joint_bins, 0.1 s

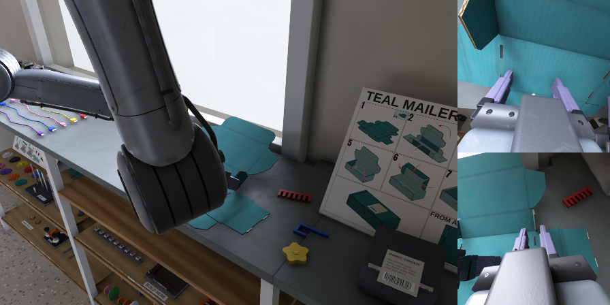R joints -1 23 -63 84 45 -32 33, 401 -132 46, 76 -3 -64, -4 -100 1, 26. L joints 2 -6 -34 71 16 -76 15, 369 14 15, 0 0 -100, -7 -100 0, 83. Torso joints 708. Base. Camera -153 -593 565, 66 54 -52, 63 -78 -2

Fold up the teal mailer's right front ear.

125 133 133 140 119 112 128 61 128 128 128 128 128 128 128 227 128 128 128 128
